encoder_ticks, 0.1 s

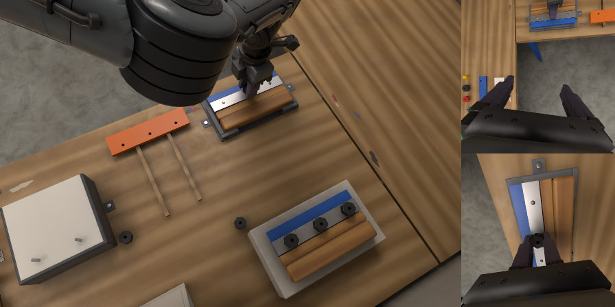R joints 69 45 -98 81 -65 -11 -59, 489 -313 914, 0 0 -100, 5 -100 0, 24. L joints 81 23 -86 90 -66 -6 -129, 529 -16 1107, 13 -39 -91, -96 18 -21, 94. Torso joints 579. Base. Camera 225 -660 1552, 21 30 -93, 89 -46 5
2835,2558,930,2965,1309,1926,1382,24,2966,2306,1069,3071,1300,1984,577,94,579,0,0,2048

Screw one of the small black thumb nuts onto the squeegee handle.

2810,2556,975,2952,1284,1906,1664,0,2967,2305,1069,3070,1299,1985,577,94,578,0,0,2048
